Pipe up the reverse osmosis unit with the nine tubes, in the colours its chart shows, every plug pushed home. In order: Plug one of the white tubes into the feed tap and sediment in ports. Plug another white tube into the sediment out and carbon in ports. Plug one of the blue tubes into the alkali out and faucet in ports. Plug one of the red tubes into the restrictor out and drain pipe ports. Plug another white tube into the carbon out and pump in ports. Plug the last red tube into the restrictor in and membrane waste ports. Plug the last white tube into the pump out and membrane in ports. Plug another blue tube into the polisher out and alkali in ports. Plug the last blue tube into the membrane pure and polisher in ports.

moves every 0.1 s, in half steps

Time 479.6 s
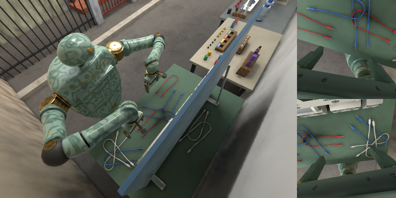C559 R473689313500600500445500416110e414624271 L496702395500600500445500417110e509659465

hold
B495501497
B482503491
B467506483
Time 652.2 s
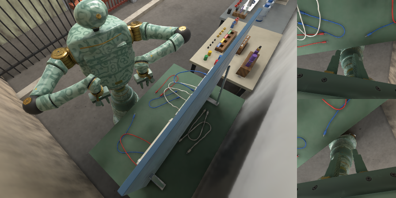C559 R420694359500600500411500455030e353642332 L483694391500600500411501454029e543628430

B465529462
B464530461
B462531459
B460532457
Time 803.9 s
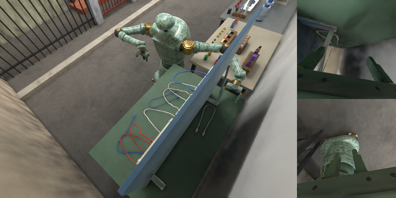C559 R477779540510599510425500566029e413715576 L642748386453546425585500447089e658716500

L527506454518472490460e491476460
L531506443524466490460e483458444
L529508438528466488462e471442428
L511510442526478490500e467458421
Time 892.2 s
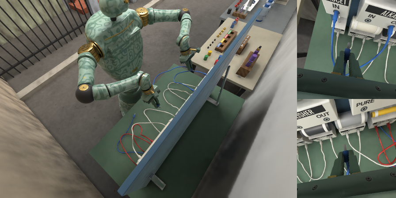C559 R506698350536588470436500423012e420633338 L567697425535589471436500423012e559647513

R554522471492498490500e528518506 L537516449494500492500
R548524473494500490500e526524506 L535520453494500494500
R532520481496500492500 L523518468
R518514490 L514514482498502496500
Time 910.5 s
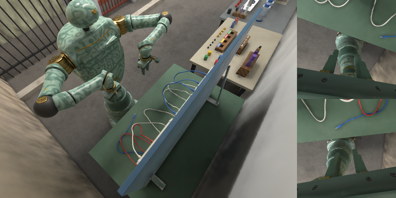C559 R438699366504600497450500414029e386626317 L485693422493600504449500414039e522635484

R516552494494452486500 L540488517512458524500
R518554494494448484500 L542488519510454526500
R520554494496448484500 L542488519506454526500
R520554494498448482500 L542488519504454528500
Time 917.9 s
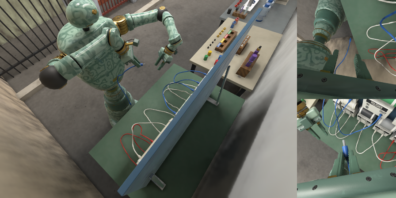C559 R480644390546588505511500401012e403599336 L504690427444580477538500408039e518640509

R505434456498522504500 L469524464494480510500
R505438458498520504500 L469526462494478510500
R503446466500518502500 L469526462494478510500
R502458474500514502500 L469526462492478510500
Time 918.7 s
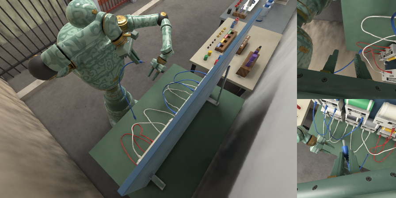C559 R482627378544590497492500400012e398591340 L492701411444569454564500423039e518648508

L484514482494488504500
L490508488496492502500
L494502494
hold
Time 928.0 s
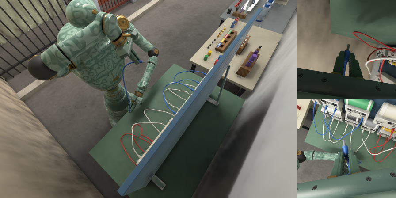C559 R482627378544590497492500400012e398591340 L450739364451533419586500448012e500694472

hold
R500510494500504502500 L506496504502504498500
R500522484500506502500 L514490506506510496500
R500544470500510500500 L526484510514518490500
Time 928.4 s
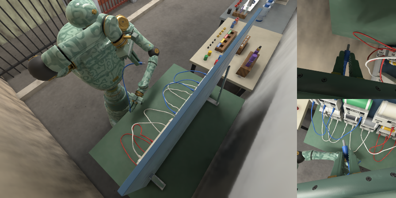C559 R482630377543590495489500401012e398592339 L452738365449535421584500446012e502692472

R497562456500516500500 L538478513520524486500
R497580442500522500500 L552472517526532480500
R499592436500524500500 L558468523528538478500
R499596432500524502500 L562466525528540474500
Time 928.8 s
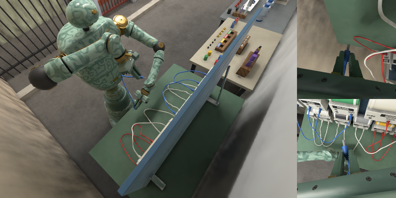C559 R481646365542590489475500403012e397598333 L462733369441555441570499429012e512675466

R497596430500524502500 L564466523526540472500
R497598432500526500500 L562464523524540470500
R497598432500526500500 L562464525521540468500e509422458
R499596432500526500500 L564464525519540466500
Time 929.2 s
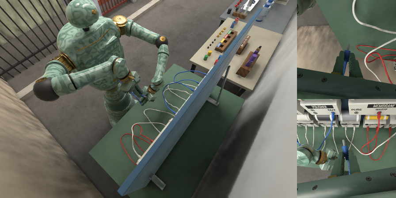C559 R481668350538591482457500410012e396608326 L475726374442575468547499412012e516659458

R499596432500524500500 L564464523517540464500
R497592434500524500500 L562464523513540462500
R497586438500522500500 L564464523511540462500
R499570450500518500500 L564464523509540462500
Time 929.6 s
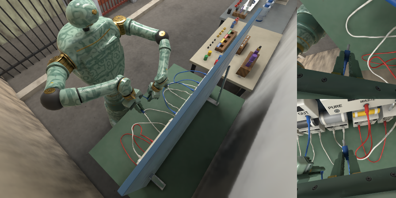C559 R480688336534591476442500418012e397619322 L489719378459591491520499402012e515646452

R499552462498514500500 L564464523507540462500
R500530478498510498500 L564464523503538462500
R498512490 L562464523499540460500
R498502498 L562464523497540460500
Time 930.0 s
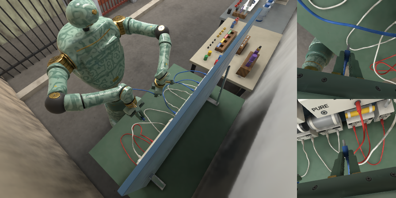C559 R480696331533590473436500423012e397624321 L503711383485599501491499400012e515636452

L564464523495538462500
L564464521491538462500
L562464521489540464500
L562464521487538464500
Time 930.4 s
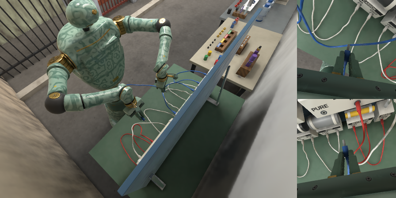C559 R480696331533590473436500423012e397624321 L517704388512599495463500407012e518630460

L560464521483536466500
R500498500 L554468519484534470500
L546474517486528476500
L532482511490520484500
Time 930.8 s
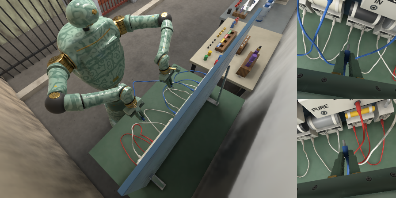C559 R480696331533590473436500423012e397624321 L529697391530593478441500419012e521630473

L520488508494512490500
L510494504496506494500
hold
hold
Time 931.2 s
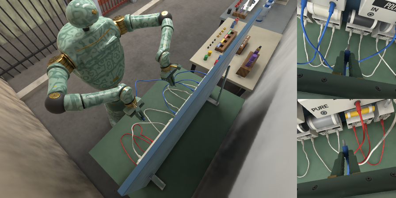C559 R480696331533590473436500423012e397624321 L532696392533590473436500423012e521631477

hold
hold
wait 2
R510500496 L506498490
R524502490498500498500 L514500478498500498500
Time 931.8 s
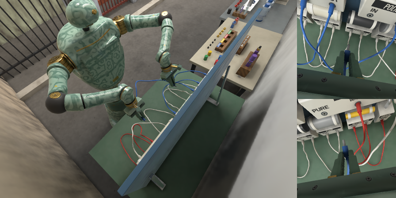C559 R482696330533590473436500423012e398624321 L532696391533590473436500423012e521631477

R542510479496500494500 L525506464498500496500
R554518471496500492500 L533512451496500494500
R554524469496500494500 L535518449496500494500
R550524473496500494500 L533522453496500496500
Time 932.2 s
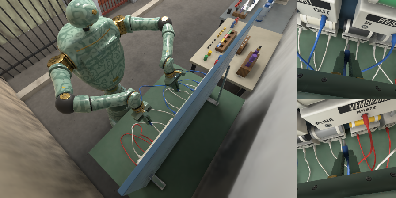C559 R492701324536588470436500423012e404629323 L539699381536589471437501423012e520634469

R536520481 L523520468496500496500
R518514490 L514514484
R506506496498500498500 L506508494
hold
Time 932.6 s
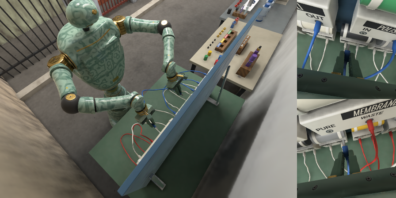C559 R496703322537587469436500423012e407633325 L542702377537588470436500423012e520637464

hold
hold
hold
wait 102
R510504506 L496502488498500498500
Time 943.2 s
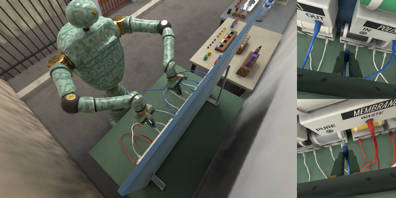C559 R496703322537587469436500423012e407633325 L542702377537588470437500423012e520638464

R524510512 L496508474e494504476
R538514515 L495516460496500496500e489510464
R544516515498498498500 L497518452496500494500e485514456
R538510507 L503512458496502494500e485510462
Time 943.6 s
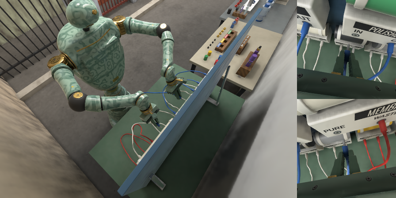C559 R504706325538587469436500423012e414636329 L542705369539586468437500423012e517640457

R528504496 L510504472e490508474
R520500488 L514500482e494510484
R518500488 L516500486
R518498488 L518498486
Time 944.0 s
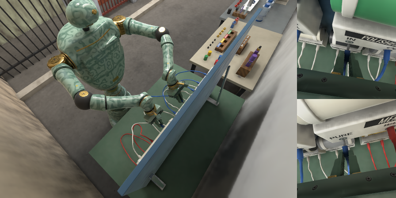C559 R509707323538587469437500423012e418639332 L544706364540585467436500423012e516642452

R516498488 L516498488
R514498490 L514498490
R514498488 L512502490
hold
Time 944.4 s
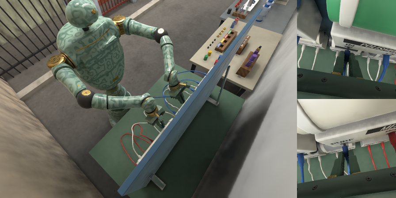C559 R510707321537587469437500423012e420640334 L547706362540585467436500423012e514643450

hold
hold
hold
R510498492500500500500
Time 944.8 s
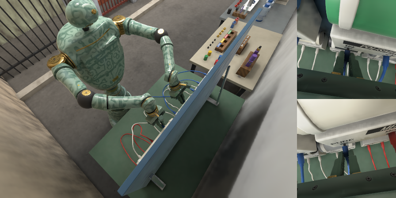C559 R510707321537588469437500423012e420640334 L547706362541585467436500423012e514643450

R512496492502500502500
R516496488502500502500
R520498486502500502500 L504502496
R520500486498500498500 L506500494496500498500
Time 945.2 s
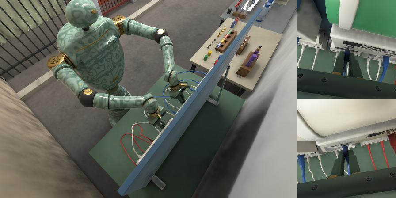C559 R512707320534590472436500423012e423641336 L547706362541585467436500423012e514643450

R516502488494500492500 L510500492494500494500
R514502488490500486500 L514500488494500492500
R512504486490500486500 L520500484494500492500
R512506488494498490500 L520500484496500498500
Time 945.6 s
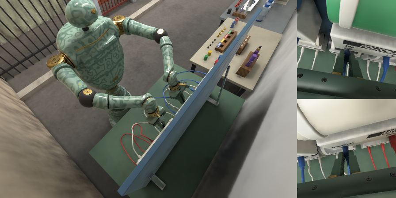C559 R512707320539586467436499423012e421641335 L547706362544583464436500423012e514643450

R512506488496500494500 L520502486500500502500
R512504488500500500500 L520502486504500504500
R512504490504500504500 L514502490506500506500
R514504490504500504500
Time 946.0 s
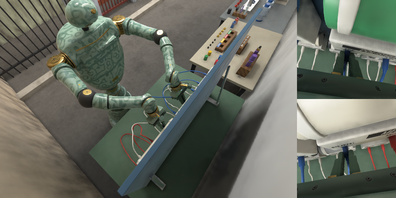C559 R512707320538587468436500423012e421641335 L548706361540586467436500423012e513644448

hold
L514504490
hold
hold
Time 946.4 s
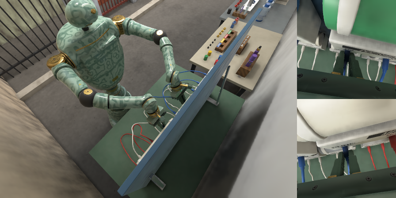C559 R512707320537588469436500423012e422641336 L548706361540586468436500423012e513644447

hold
R504502496e498488496 L506502496
R498500502498500498518 L498498500496500498518
R496500504 L496498502
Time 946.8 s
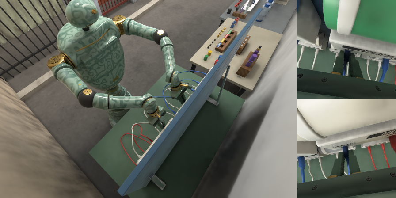C559 R512707320537587469436500423012e421639335 L548705361540585467437500423027e514643449

hold
hold
hold
R496494502 L496494502
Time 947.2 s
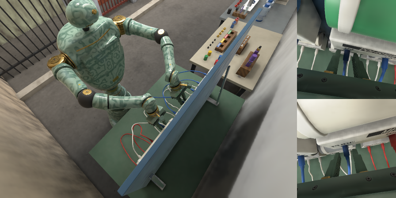C559 R512707321538587468436500423030e421639335 L548705361540585466437500423030e514643449

R492484504 L492486506
R482470512 L482470514
R470460522502500500500 L472460524502500500500
R455456533504500504500 L457454537504500504500e513456534
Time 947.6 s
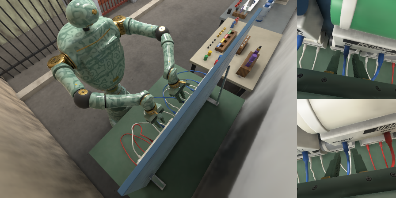C559 R508702323538587469436500423030e417634332 L544700364540585467436500423030e516639453

R437458541506500508500 L443458549506500508500e513452540
R419470549510500512500 L429470561510500512500e511456542
R407484557512500516500 L419484569514500516500
R401494560514500518500 L413492575514500518500
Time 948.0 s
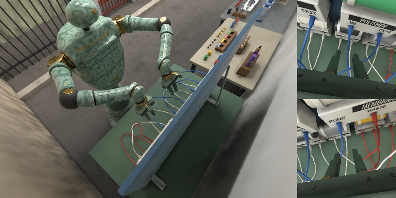C559 R493695333532591474436500423030e408625326 L530694377534590472436500423030e518630462

R397498560514500520500 L411498577516500520500
R395500562514500520500 L409500577516502520500
R395500562514500520500 L409500577516502520500
R395500562514500520500 L409500579516500520500
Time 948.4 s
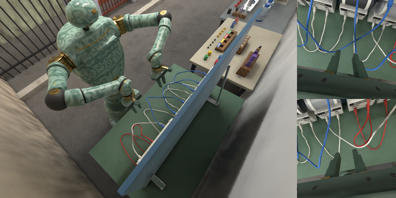C559 R471694346520597484436500423030e398620323 L512694393521596482436500423030e520625471

R395500562514500520500 L409500579516500520500
R397500562516500520500 L409500579516500520500
R399500560514502520500 L411500577516500520500
R409500551512502518500 L421500569516500518500
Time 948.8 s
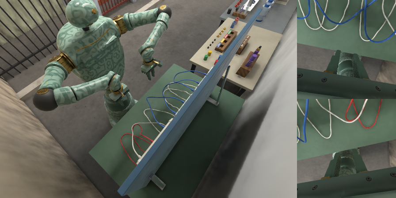C559 R450694359508599494436500423030e390616321 L493694410508599492436499423030e519621477

R425500543510500514500 L435500557514500514500
R448500531508500510500 L455500541510500512500
R466500519506500508500 L470500526506500508500
R484500510 L486500512
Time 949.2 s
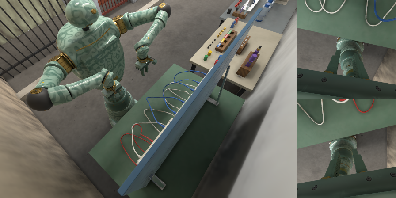C559 R438694365501600499436500423030e386615320 L483694419501600499436500423030e519619479

L494500504
hold
hold
hold
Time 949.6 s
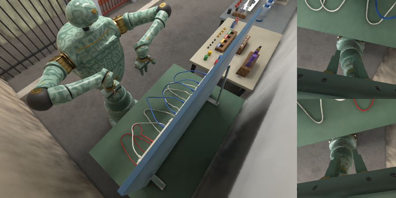C559 R437694366500600500436500423030e386614320 L482694420500600500436500423030e519619479

hold
hold
hold
hold
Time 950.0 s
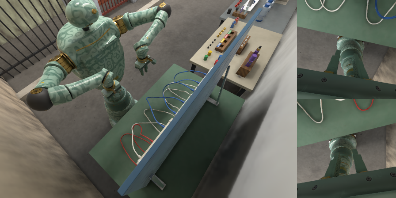C559 R437694366500600500436500423030e386614320 L482694420500600500436500423030e519619479

done
